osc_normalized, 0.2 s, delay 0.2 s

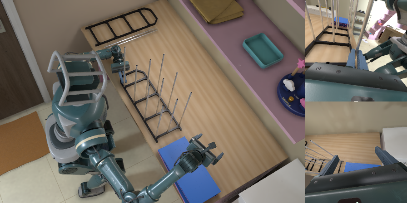R 513 -413 447, 74 36 -57, 44 -90 0, 110. L 323 243 66, -4 -98 -17, -100 4 0, 9. Base. Camera 8 -785 1728, 23 44 -87, 94 -32 8

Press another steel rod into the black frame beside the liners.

[0.000, 0.000, 0.000, 0.000, 0.000, 0.000, -1.00, 0.002, 0.012, 0.002, 0.000, 0.000, 0.000, 0.60, 0.000, 0.000, 0.000]
